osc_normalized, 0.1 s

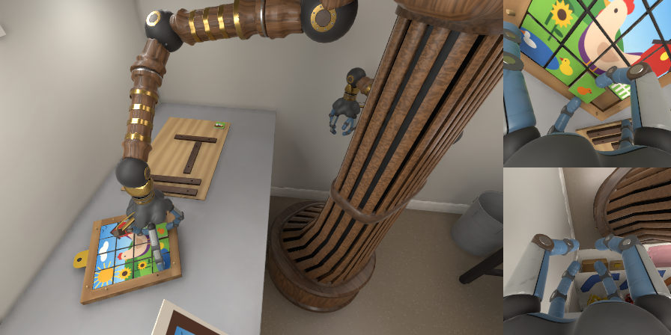R 265 -241 23, 0 0 -100, 1 100 0, 50, tips 0 -35 178, 35 0 179, 0 35 179, -35 0 179. L 182 749 34, 0 -1 -100, 29 96 -1, 45, tips 0 34 164, 135 0 166, 0 -31 163, -136 0 166. Base. Camera -362 755 785, 59 -41 -70, -56 -83 2

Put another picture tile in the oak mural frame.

[0.000, 0.000, 0.000, 0.000, 0.000, 0.000, 0.50, 0.000, 0.000, 0.000, 0.000, 0.000, 0.000, 0.000, 0.000, 0.000, 0.000, 0.000, 0.000, 0.000, -0.002, -0.015, 0.000, 0.000, 0.000, 0.57, 0.000, 0.000, 0.000, 0.000, 0.000, 0.000, 0.000, 0.000, 0.000, 0.000, 0.000, 0.000, 0.000, 0.000, 0.000]
